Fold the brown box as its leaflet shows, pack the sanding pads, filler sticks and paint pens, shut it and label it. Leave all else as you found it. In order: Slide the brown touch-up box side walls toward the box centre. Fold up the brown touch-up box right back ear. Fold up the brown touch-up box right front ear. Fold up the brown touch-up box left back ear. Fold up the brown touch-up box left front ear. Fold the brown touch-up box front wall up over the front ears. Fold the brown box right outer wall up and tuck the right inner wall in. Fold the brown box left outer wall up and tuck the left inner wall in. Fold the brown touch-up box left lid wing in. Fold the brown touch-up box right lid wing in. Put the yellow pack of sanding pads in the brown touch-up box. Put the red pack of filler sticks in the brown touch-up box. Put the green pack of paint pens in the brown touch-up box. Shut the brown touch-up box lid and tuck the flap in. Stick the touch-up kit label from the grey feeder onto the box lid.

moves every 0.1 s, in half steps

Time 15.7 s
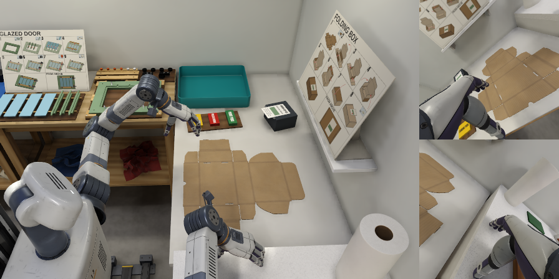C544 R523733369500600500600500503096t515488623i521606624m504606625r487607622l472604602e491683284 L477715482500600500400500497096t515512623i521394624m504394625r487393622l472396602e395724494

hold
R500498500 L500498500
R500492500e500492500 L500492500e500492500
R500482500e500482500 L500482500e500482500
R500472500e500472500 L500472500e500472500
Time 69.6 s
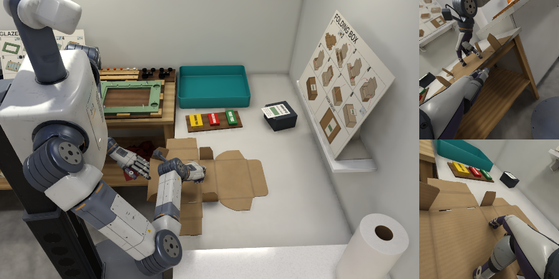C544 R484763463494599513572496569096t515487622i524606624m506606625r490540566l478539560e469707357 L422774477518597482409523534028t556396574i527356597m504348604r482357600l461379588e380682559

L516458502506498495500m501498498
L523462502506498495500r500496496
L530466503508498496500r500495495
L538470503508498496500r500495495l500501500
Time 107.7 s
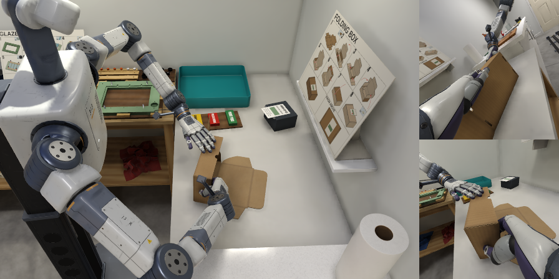C544 R497748440443571541559500581010t513535622i522558623m505560626r490543557l478541551e478684333 L489745488524590465451543576030t556396574i526356596m504346602r482355597l460377585e421662567

R519502514500478500500t502497500i500503500m505503500 Lm498514514
R517500515500476500500t500497500i500506501m503506500 Li500525520m498515514
R509502512500480500500t500496500i501508502m500510500r500499502l500499501
R504502511500484500500t500496500m499507500r500498507l501498505 Lr500502502
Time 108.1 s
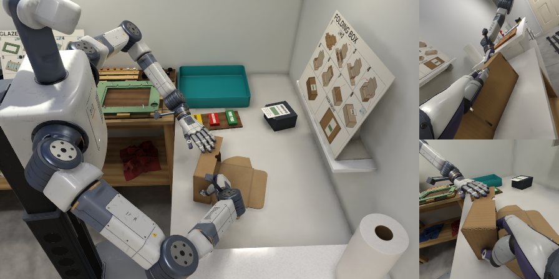C544 R498748442437571532545500589024t515526624i523564624m510566625r490542557l478541551e480686340 L489745489524590465451543576030t556396574i527356596m505346602r483355597l460377585e420662567

R500502510500486500500i501504501l500499504e513496520 Li499525520m497514513
R498502509500486500500t500498501i500502501m497501500r500499503l501499503
R497502508500486500500i500502501r500500502l500500502 Lm497514513
R497502508499486502500t501500501m498500500r500500502 Li498525519m497515513
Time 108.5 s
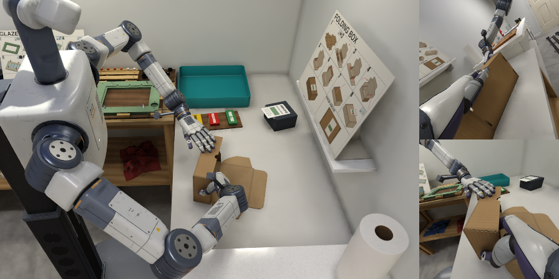C544 R497748443434571525535500594032t514522624i524569625m507570625r490540563l478539556e482686344 L489745489524590464451543576029t556396574i527356597m505346602r483355597l460377585e420662567

R501502506t501502500l500500502
Rr500500502 Li498524519
Rl501500502
Rt501503500 Lm496515514r499502502
Rt500502500i500495500m500495500
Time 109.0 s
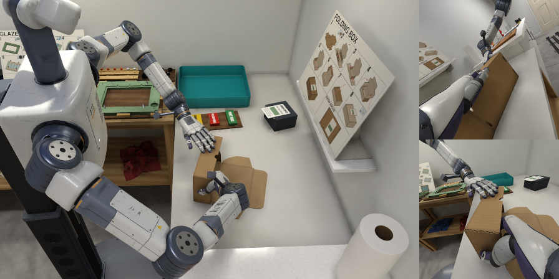C544 R496747443433571522532500595032t515523625i524569625m506570625r490540566l479539559e483686345 L489745488524590464451543576029t556396574i527357597m505347602r483355597l460377585e420662567

R506504502500498500500
R504504501i500495500m500495500
R504504501500498500500i500495500m500495500 Lm497514514
R506504499500496500500i500495500m500495500
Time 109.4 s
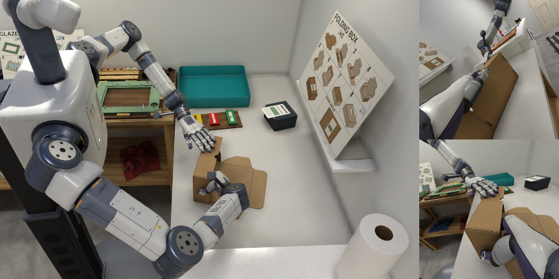C544 R496747443433571522531500595026t515523625i524564625m506564625r490540566l479539559e483686345 L489745488524590464451543576029t556396574i527357597m504347602r482355597l460377585e420662567

Ri500495500m500495500
R506502499499498502500i500494500m500495500
R504502498499498502500i500494500m500495500
R504502498500496500500i500494500m500494500 Lm497515513
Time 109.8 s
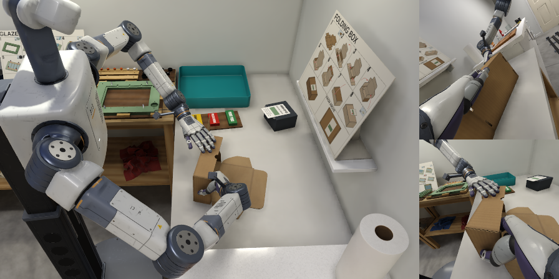C544 R496747443432571520528500596018t515524625i524556626m506557626r490540566l479539559e483686346 L489745488524590464451543576029t556396574i527357597m504346602r482355597l460377585e420662567

R504504501i500494500m500494500
Rt500507499i499496499m500498499
Rt502520495i497491496m499493496r500500498l500500499
Rt504533487i496484491m499487491r500500497l500500497 Lm496514513
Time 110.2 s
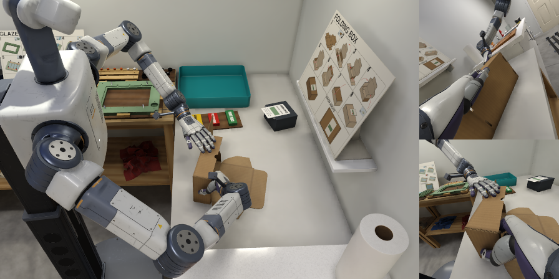C544 R496747443433571519527500596011t515527624i523553626m506553625r490540566l479539559e483686346 L489745488524590464451543576029t556396574i527357597m505347602r482355597l460377585e420662567

Rt505542480i495479488m498482488r500500497
Rm497484489r500500497l501501497 Li497523519
Rt505540481i493483491m496484491r500500497 Li498523519
Ri495482491r500500497l501501498
